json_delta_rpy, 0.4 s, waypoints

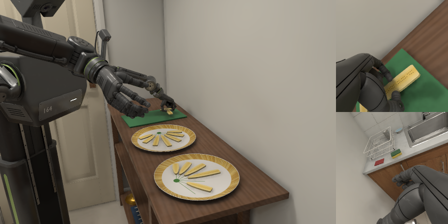R 533 -125 1205, 73 53 -43, 47 -85 -25, 81, tips 13 -10 103, 18 89 104, 3 90 105, -11 90 102, -24 88 86. L 197 692 852, 0 0 -100, -72 -69 0, 11, tips 14 -22 91, 15 -54 92, 5 -38 54, -8 -35 49, -18 -34 44. Base. Camera 851 -660 1379, -41 85 -33, 90 43 -3

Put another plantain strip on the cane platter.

{"right": {"position": {"x": -0.1, "y": -0.3, "z": 0.0}, "rotation": {"roll": 0.1, "pitch": -0.1, "yaw": 0.0}}, "left": {"position": {"x": 86.8, "y": -122.1, "z": 17.5}, "rotation": {"roll": -6.5, "pitch": 4.0, "yaw": 12.7}, "grip": 0.00, "thumb": {"thumb_x": -0.2, "thumb_y": -2.4, "thumb_z": -1.5}, "index": {"index_x": 0.4, "index_y": 5.1, "index_z": -1.9}, "middle": {"middle_x": 0.0, "middle_y": 0.0, "middle_z": -0.1}, "ring": {"ring_x": -0.1, "ring_y": 0.4, "ring_z": 0.3}, "little": {"little_x": 0.3, "little_y": -0.1, "little_z": -0.1}}, "base": {"forward": 0.0, "left": -0.1, "turn_left": 0.0}}
